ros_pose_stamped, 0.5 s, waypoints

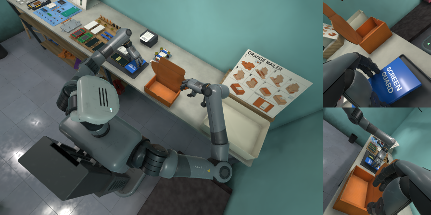R 522 -156 1033, 6 25 -97, 18 95 25, 35, tips 17 21 124, 26 73 125, 6 73 125, -15 73 121. L 629 327 854, 0 -3 -100, 6 100 -3, 71, tips 16 -4 124, 27 -89 125, 6 -93 124, -16 -86 121. Base. Camera 4 -237 1775, 41 17 -89, 55 -83 10
right_pose: {position: {x: 0.5219, y: -0.1564, z: 1.0326}, orientation: {x: 0.094, y: 0.987, z: 0.127, w: 0.018}}
right_gripper: {position: 0.0354}
right_thumb: {thumb_x: 0.0166, thumb_y: 0.0211, thumb_z: 0.1235}
right_index: {index_x: 0.0259, index_y: 0.0729, index_z: 0.1246}
right_middle: {middle_x: 0.0056, middle_y: 0.0730, middle_z: 0.1247}
right_ring: {ring_x: -0.0149, ring_y: 0.0730, ring_z: 0.1212}
left_pose: {position: {x: 0.6288, y: 0.3275, z: 0.8535}, orientation: {x: 0.029, y: 0.999, z: -0.015, w: 0.002}}
left_gripper: {position: 0.0709}
left_thumb: {thumb_x: 0.0164, thumb_y: -0.0039, thumb_z: 0.1238}
left_index: {index_x: 0.0275, index_y: -0.0894, index_z: 0.1249}
left_middle: {middle_x: 0.0056, middle_y: -0.0931, middle_z: 0.1245}
left_ring: {ring_x: -0.0161, ring_y: -0.0861, ring_z: 0.1209}
base: {forward: 0.0000, left: 0.0000, turn_left: 0.000}

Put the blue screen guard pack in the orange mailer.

right_pose: {position: {x: 0.5216, y: -0.1564, z: 1.0326}, orientation: {x: 0.094, y: 0.987, z: 0.127, w: 0.018}}
right_gripper: {position: 0.0356}
right_thumb: {thumb_x: 0.0166, thumb_y: 0.0209, thumb_z: 0.1235}
right_index: {index_x: 0.0255, index_y: 0.0730, index_z: 0.1246}
right_middle: {middle_x: 0.0056, middle_y: 0.0732, middle_z: 0.1247}
right_ring: {ring_x: -0.0146, ring_y: 0.0725, ring_z: 0.1211}
left_pose: {position: {x: 0.6284, y: 0.3276, z: 0.9150}, orientation: {x: 0.029, y: 0.999, z: -0.015, w: 0.002}}
left_gripper: {position: 0.0561}
left_thumb: {thumb_x: 0.0174, thumb_y: -0.0149, thumb_z: 0.1239}
left_index: {index_x: 0.0275, index_y: -0.0847, index_z: 0.1250}
left_middle: {middle_x: 0.0056, middle_y: -0.0872, middle_z: 0.1239}
left_ring: {ring_x: -0.0161, ring_y: -0.0842, ring_z: 0.1209}
